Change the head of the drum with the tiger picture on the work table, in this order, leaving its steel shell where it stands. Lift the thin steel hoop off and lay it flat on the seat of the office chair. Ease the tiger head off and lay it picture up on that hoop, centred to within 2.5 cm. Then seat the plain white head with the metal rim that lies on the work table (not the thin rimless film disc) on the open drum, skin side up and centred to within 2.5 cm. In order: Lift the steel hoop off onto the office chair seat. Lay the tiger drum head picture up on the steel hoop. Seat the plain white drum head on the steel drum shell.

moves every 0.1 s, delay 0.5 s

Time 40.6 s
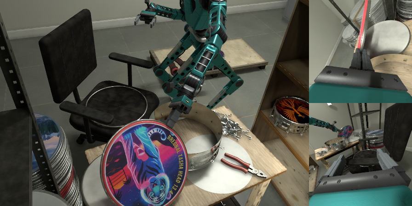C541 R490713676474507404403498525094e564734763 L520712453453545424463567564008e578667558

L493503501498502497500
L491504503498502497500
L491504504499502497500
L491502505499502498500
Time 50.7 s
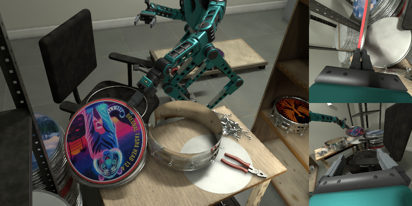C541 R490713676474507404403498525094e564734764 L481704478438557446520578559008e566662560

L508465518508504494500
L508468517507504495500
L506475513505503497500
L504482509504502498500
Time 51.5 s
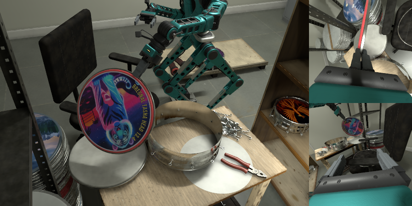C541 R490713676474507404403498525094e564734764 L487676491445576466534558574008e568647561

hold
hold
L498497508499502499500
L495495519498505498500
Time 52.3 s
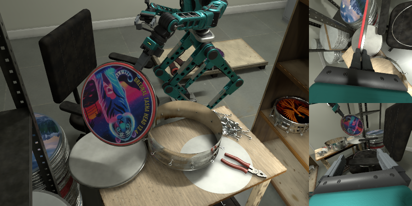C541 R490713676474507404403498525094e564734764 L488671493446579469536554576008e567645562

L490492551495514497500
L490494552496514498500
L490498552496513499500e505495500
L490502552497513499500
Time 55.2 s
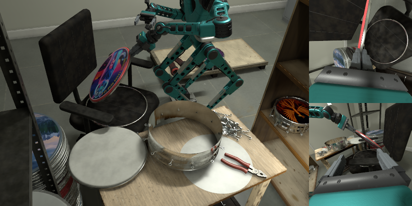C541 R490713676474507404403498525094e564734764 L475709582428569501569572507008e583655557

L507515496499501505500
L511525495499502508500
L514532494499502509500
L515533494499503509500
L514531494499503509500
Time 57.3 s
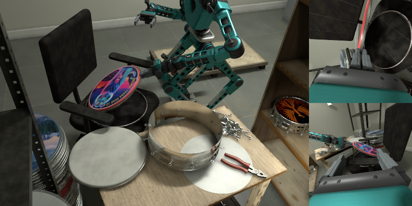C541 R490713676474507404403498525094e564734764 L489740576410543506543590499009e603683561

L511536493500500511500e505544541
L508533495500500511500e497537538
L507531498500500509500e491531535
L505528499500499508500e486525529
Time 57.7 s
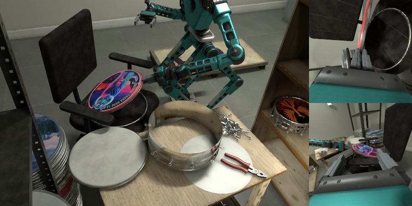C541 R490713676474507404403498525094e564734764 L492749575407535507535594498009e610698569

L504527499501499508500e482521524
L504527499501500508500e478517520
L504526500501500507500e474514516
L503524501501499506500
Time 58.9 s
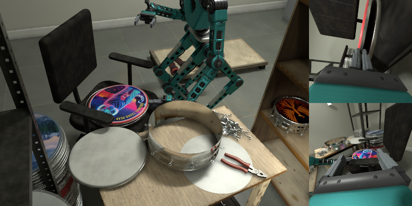C541 R490713676474507404403498526094e564734764 L500786572400502508502600499009e594731601

hold
L500501500500500499510
L500501500500500500508
hold
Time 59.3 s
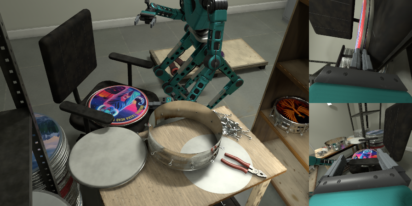C541 R490713676474507404403498525094e564734764 L500790572401506508506600499009e590731601

hold
hold
L505500499
L511499498500500499507
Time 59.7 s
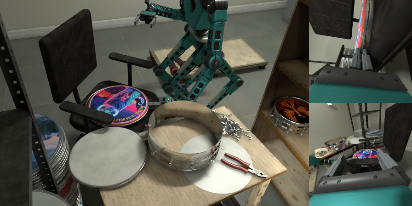C541 R490713676474507404403498525094e564734764 L500790572401507508507600499008e590731601

L515495498500499499500
L516488497500497499523
L512478496500494499500
L506468494500490498500
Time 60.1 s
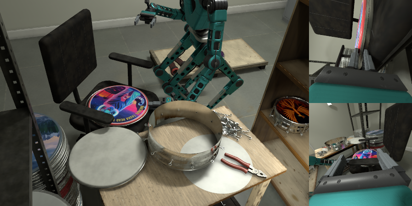C541 R490713676474507404403498525094e564734764 L501790572401507508507600499016e591731601

L500466490500487497513
L494471485501485496500
L489478481501484496513
L487481479501483496500
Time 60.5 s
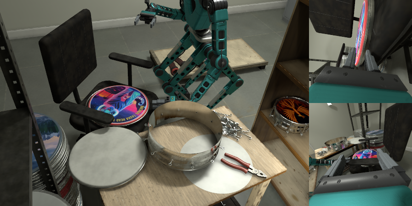C541 R490713676474507404403498525094e564734764 L507787571400509505509600500033e600730601

L486483478500483496511
L486483478500483496500
L486484477501483495509
L486485474501484495500
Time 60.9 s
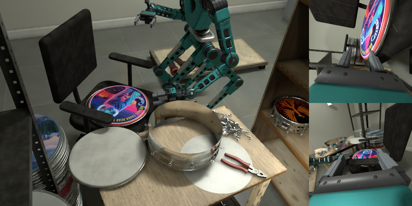C541 R490713676474507404403498525094e564734764 L506773566402514485514599503055e615728604

L485485468500484496507
L484487463500483496500e464506502
L483489459501484495504e460503496
L483491456501486496500e457500492
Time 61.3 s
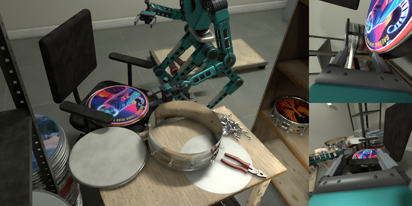C541 R490713676474507404403498525094e564734764 L500766556411521460519598508075e612731609

L484493455501487496503e456496490
L485494455500488497500e456492488
L486495457500490497500
L487498458501492497500
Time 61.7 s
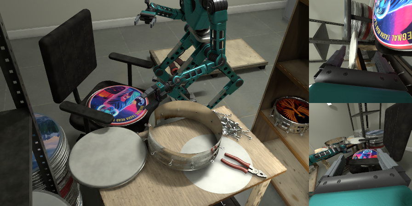C541 R490713676474507404403498526094e564734764 L493760541425527440523596514090e600734611

L489500463500494498500
L492502469
L493504476
L495504479
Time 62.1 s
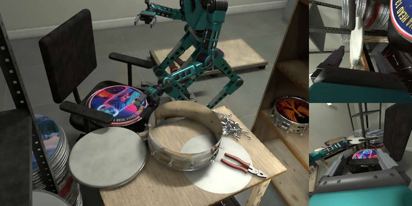C541 R490713676474507404403498526094e564734764 L486757521439531427525595520093e580733606

L497503486
hold
hold
L500500500
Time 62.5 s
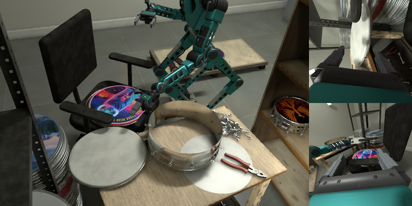C541 R490713676474507404403498526094e564734764 L482757505445533423525594522093e565725599

hold
L499500499
L498500499499499501500
L497499498498499502500
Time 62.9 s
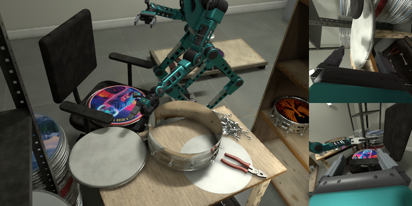C541 R490713676474507404403498525094e564734764 L481758500445533423525594522093e559720595

L495500499498499502500
L497499497498498501500
L497500499498499500500
L496502500498499501500
L495502501498499501500e477481502
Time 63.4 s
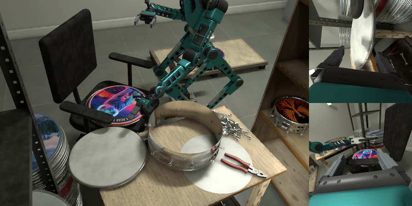C541 R490713676474507404403498525094e564734764 L481758500445532423525594521093e558720596

L494501502498499501500e484483497
L497501499499499501500
L497500499499499501500
hold
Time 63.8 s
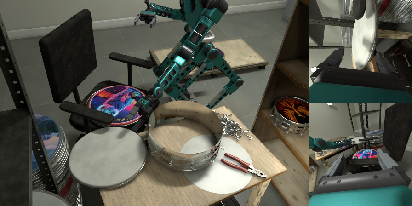C541 R490713676474507404403498526094e564734764 L479757499446528421523596519093e549716599

hold
hold
hold
hold
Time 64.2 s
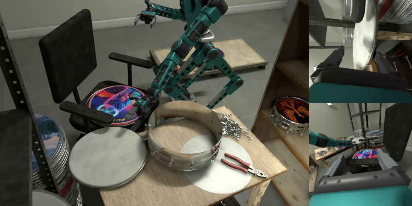C541 R490713676474507404403498526094e564734764 L477758499446525419521597516093e542708597

L501501500
hold
hold
L500500500
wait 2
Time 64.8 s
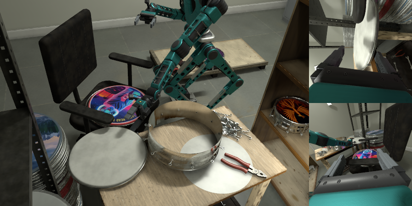C541 R490713676474507404403498525094e564734764 L477758499447524419520597515093e542708597

L499500498501500499500
L498500496502500499500
L498500495502500499500
L499501496502500499500
L498501496502500499500
L497499496
L498497497501500499500
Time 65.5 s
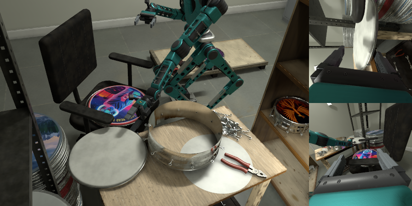C541 R490713676474507404403498525094e564734764 L476758499447525419521596516093e542707595

L498497499
L499496499500500499500
L499496499
hold
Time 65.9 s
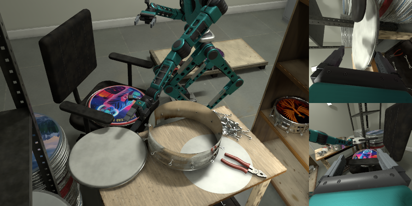C541 R490713676474507404403498525094e564734764 L476758497447528420522596519093e544704590

hold
hold
L500497498499500500500
L500495496498501499500
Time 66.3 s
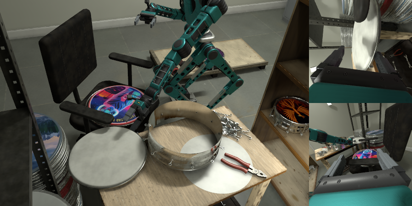C541 R490713676474507404403498525094e564734764 L475757496448530420524595520093e543704591

L500494495
L500494496499500499500
L500494496499500499500
L500494495499501499500
L501494495
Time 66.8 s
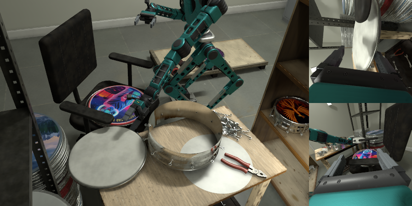C541 R490713676474507404403498525094e564734764 L475756495448529420524595519093e543703590

L501495496499500499500
L500497497
L500498498
hold
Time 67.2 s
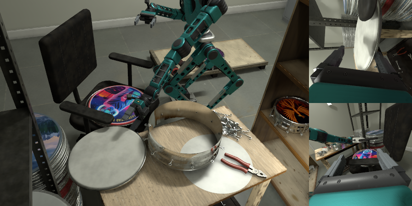C541 R490713676474507404403498525094e564734764 L475753494448529420526595517093e543702589

hold
hold
hold
L500500501
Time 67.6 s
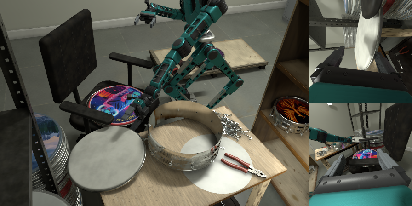C541 R490713676474507404403498525094e564734764 L475752492448528420527595516093e543702589

hold
hold
hold
L499499499
L499497497499501500500
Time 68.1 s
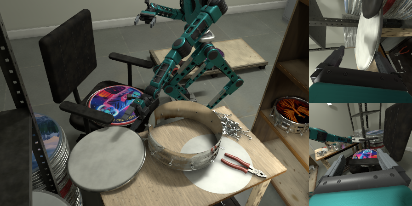C541 R490713676474507404403498525094e564734764 L475751492448528420527595516093e543702589

L500495496
L500495497499500500500
L499496497499500499500
L499495497
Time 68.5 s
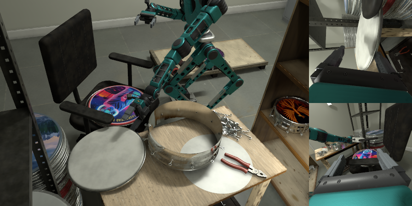C541 R490713676474507404403498525094e564734764 L475751492448528420527595516093e543702589

L499495497499500499500
L499495499
L500494498499501499500
L500495499
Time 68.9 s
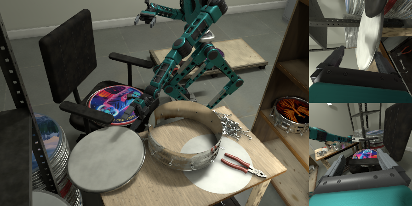C541 R490713676474507404403498525094e564734764 L475749491447527420528595514093e543700587

L500495500
L499494501499500499500
L500494500
L501494498499500499500
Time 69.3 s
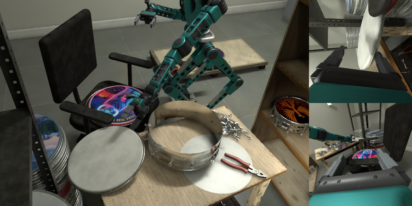C541 R490713676474507404403498525094e564734764 L475747489447527420529595513093e543700588

L500493500e510512501
L499496502e510511500
hold
L499498500499501501500
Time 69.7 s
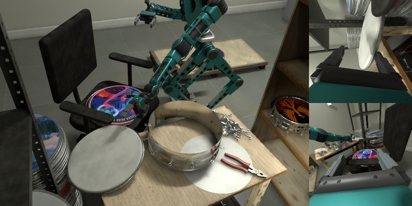C541 R490713676474507404403498525094e564734764 L475745489447527419530595512093e542702590

hold
L500501500500500500500
hold
hold
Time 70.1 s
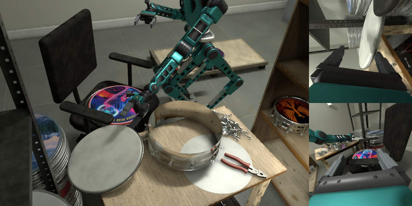C541 R490713676474507404403498525094e564734764 L474743490447527419531594511093e545706590

L501501501500500501500
L502502502499501502500
L502504502
L502503502499501501500
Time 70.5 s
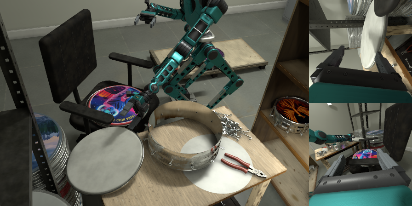C541 R490713676474507404403498525094e564734764 L474743489447526420531594511093e545706590

L502503501499502502500
L502504500
L502504500500501502500
L501504501499501502500
